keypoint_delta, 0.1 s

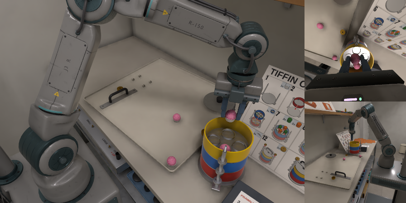R 203 462 482, -1 100 0, 94 1 -33, 31. Base. Camera 668, -3 64 77, 100 5 0

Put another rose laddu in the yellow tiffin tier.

R504513498506500498497499501 B500500500
